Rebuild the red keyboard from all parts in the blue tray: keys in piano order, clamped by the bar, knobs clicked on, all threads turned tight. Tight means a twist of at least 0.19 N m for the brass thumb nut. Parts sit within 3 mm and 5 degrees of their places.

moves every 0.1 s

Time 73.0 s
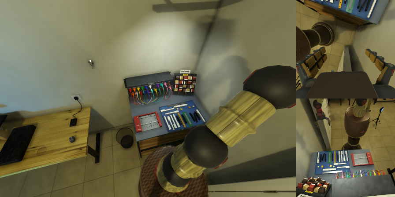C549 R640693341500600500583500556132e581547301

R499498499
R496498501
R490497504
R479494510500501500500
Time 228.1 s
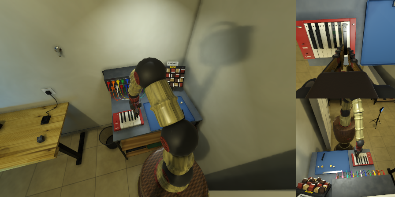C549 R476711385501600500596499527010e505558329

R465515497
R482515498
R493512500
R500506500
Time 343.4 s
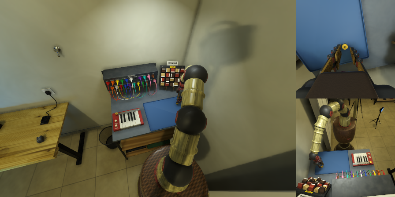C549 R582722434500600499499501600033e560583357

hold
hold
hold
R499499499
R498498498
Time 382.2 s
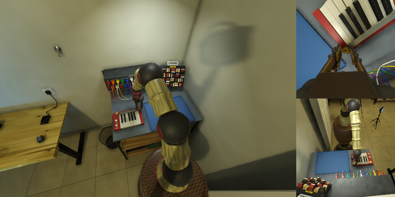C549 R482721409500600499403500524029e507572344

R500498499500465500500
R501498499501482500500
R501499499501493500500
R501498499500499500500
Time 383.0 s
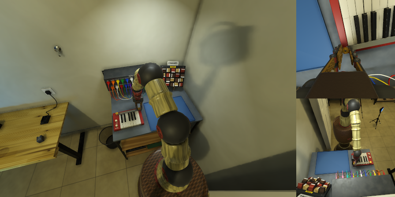C549 R482721409500600500400500491023e507572344

hold
R501498499500510500500
R501498499500523500500
R501498499500541500500
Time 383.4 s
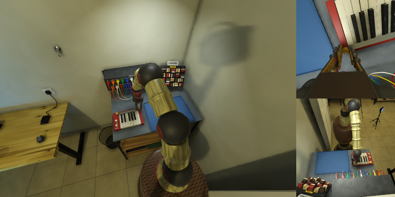C549 R482721409500600500400500505023e507572344

R501498499500554500500
R501498499500562499500
R501498499500564499500
R501498499500565499500
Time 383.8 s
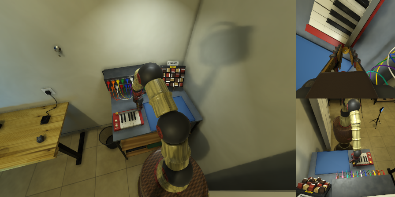C549 R482721409500600500434500575023e507572344

R501498499500562500500
R501498499500548500500
R501498499500533500500
R501498498500524500500
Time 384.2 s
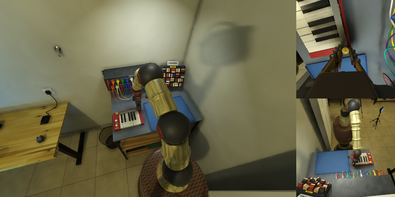C549 R482721409500600500492500600023e507572344

R501498498500522500500
R501498498500521500500
R501498498499524500500
R501498498499538500500
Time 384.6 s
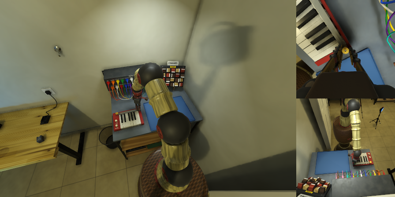C549 R482721409500600500527500596023e507572344

R501498498499550500500
R501498498500546500500
R501498498500533500500
R501498498500524500500
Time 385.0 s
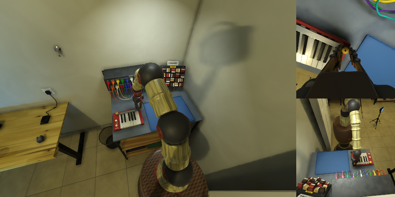C549 R482721409500600500575500566023e507572344

R501498498499521500500
R501498498499521500500
R501498498499524500500
R501498498500537500500
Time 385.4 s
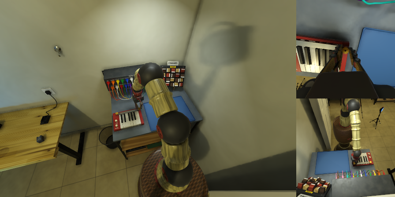C549 R482721409500600500592500540023e507572344

R501498498500553500500
R501498498500562500500
R500498499500500500500
hold
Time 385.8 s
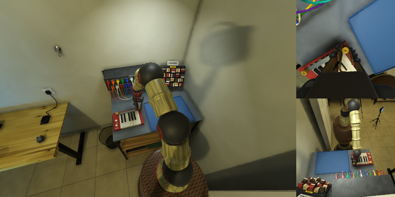C549 R482721409500600500599500486024e507572344

hold
hold
hold
R501499500500501500490
R501499500500504500500
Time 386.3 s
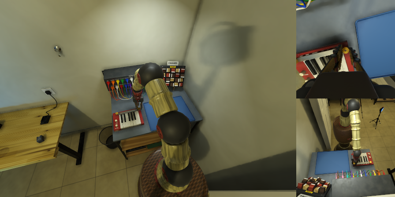C549 R482721409500600500600500507023e507572344

R501499500500508500500
R501499499500510500500
R501499499500510500500
R501499499500510500500
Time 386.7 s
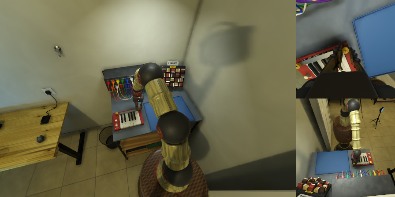C549 R482721409500600500600500495023e507572344

R501499499500510500500
R501499499500510500500
R501499499500510500500
R501499499500511500500
